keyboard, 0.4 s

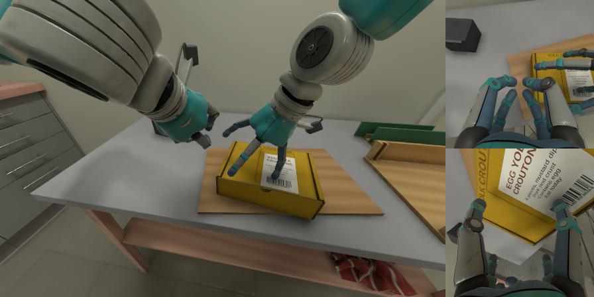R 62 207 270, -33 91 24, -60 0 -80, 126, tips 0 -73 123, 72 0 123, 0 73 123, -73 0 123. L -45 151 274, 21 71 67, 83 -49 26, 18, tips 0 16 123, 15 0 123, 0 -16 123, -16 0 123. Base. Head 17 35. Camera 321, 0 58 81, 100 0 0

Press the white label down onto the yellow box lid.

R> d1 r1 w4 index 1 0 0 L> x1
